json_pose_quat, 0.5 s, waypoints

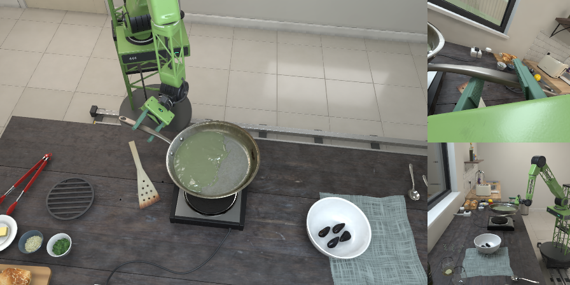R 803 -60 223, 79 -61 0, -49 -64 59, 58. Base. Camera 1562 4 1255, -54 14 -83, 22 98 3
{"arm": {"position": [0.803, -0.060, 0.223], "rotation": [0.424, 0.708, -0.010, 0.564], "gripper": 0.058}, "base": [0.000, 0.000, 0.000]}

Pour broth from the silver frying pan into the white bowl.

{"arm": {"position": [0.865, -0.034, 0.229], "rotation": [0.385, 0.705, -0.013, 0.596], "gripper": 0.054}}
